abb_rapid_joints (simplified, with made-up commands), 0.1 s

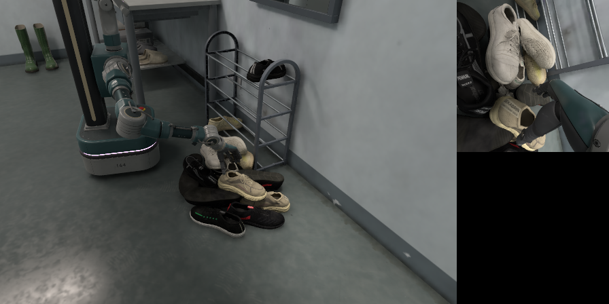R joints 32 79 -51 87 97 -39 -64, 509 -455 186, 20 -30 -93, 61 78 -12, 96, tips 15 -11 123, 21 102 125, 4 104 125, -13 105 121, -28 103 103. Torso joints 51. Base. Camera 214 -1562 1057, 21 80 -57, 97 -24 2
MoveAbsJ [32.1,79.0,-50.5,87.1,97.2,-38.8,-63.6], v10, fine, tool0;
g_MoveTo 96.0;
Set_thumb [15.0,-10.8,123.4];
Set_index [20.8,102.2,125.4];
Set_middle [4.2,104.5,125.4];
Set_ring [-13.0,104.6,121.3];
Set_little [-28.0,103.0,103.0];
Set_torso [50.8];
Set_base [0.0,0.0,0.0];

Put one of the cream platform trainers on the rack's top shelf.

MoveAbsJ [28.8,78.0,-50.3,84.3,101.8,-33.4,-69.7], v150, fine, tool0;
Set_thumb [15.1,-10.9,123.7];
Set_index [20.8,103.6,125.0];
Set_middle [4.3,104.6,125.4];
Set_ring [-12.9,103.8,122.0];
Set_little [-27.9,103.1,102.9];
Set_base [0.0,-0.1,0.0];
